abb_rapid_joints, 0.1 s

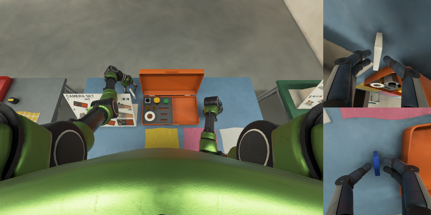R joints 15 -10 96 -37 -79 -98, 380 -360 52, 0 5 -100, 3 100 5, 26, tips 0 -22 146, 12 21 147, -12 21 147. L joints 12 29 45 42 -79 107, 573 244 57, -30 -14 -94, 53 -84 -4, 28, tips 0 23 145, 12 -22 147, -12 -22 147. Torso joints 823. Base. Head 0 69. Camera 90 0 953, 36 0 -93, 0 -100 0
T_ROB_R: MoveAbsJ [14.7,-10.1,96.2,-37.0,-79.2,-98.2], vmax, fine, tool0;
T_ROB_R: g_MoveTo 26.0;
T_ROB_R: Set_thumb [0.0,-21.9,145.9];
T_ROB_R: Set_index [11.5,21.1,147.1];
T_ROB_R: Set_middle [-11.5,21.1,147.2];
T_ROB_L: MoveAbsJ [12.5,28.9,44.6,42.3,-79.1,106.7], vmax, fine, tool0;
T_ROB_L: g_MoveTo 27.6;
T_ROB_L: Set_thumb [0.0,22.8,145.1];
T_ROB_L: Set_index [11.5,-22.0,146.9];
T_ROB_L: Set_middle [-11.5,-21.9,146.9];
Set_torso [823.4];
Set_base [0.0,0.0,0.0];
Set_head [0.0,68.7];

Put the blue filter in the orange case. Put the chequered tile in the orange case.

T_ROB_R: g_MoveTo 14.5;
T_ROB_R: Set_thumb [0.0,-15.9,145.9];
T_ROB_R: Set_index [11.5,15.1,147.1];
T_ROB_R: Set_middle [-11.5,15.2,147.2];
T_ROB_L: g_MoveTo 18.4;
T_ROB_L: Set_thumb [0.0,18.8,146.1];
T_ROB_L: Set_index [11.5,-16.0,146.9];
T_ROB_L: Set_middle [-11.5,-15.9,146.9];
Set_base [0.0,0.1,0.0];
Set_head [0.0,68.6];
